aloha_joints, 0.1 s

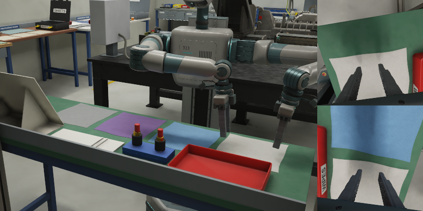R joints 93 -7 -93 87 -89 80 13, 505 217 62, 1 12 -99, -99 14 0, 45. L joints 103 69 -105 107 -81 82 -62, 535 423 63, -2 -12 -99, 99 -15 0, 45. Torso joints 623. Base. Camera 1837 370 645, -89 -30 -34, -32 95 1
[1.791, 1.208, -1.840, 1.874, -1.413, 1.427, -1.076, 0.36, 1.620, -0.124, -1.619, 1.527, -1.546, 1.398, 0.218, 0.35, 0.623, 0.000, 0.000, 0.000]

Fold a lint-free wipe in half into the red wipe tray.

[1.775, 1.210, -1.844, 1.873, -1.423, 1.410, -1.076, 0.36, 1.609, -0.128, -1.629, 1.522, -1.557, 1.389, 0.218, 0.35, 0.623, 0.000, 0.000, 0.000]
